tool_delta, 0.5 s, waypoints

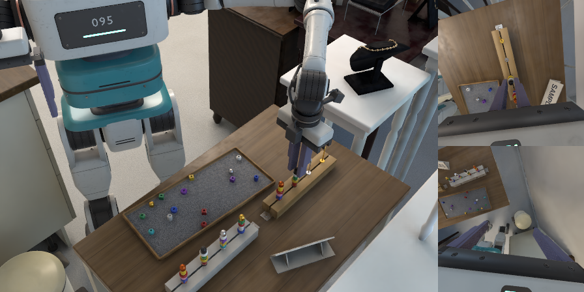R -378 582 644, 0 100 0, -95 0 -30, 128. L 194 869 770, 0 100 0, 64 0 -77, 19. Camera 966, 0 72 70, 100 0 0

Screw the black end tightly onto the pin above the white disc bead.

R500500500500500500500 L501500500500500617489
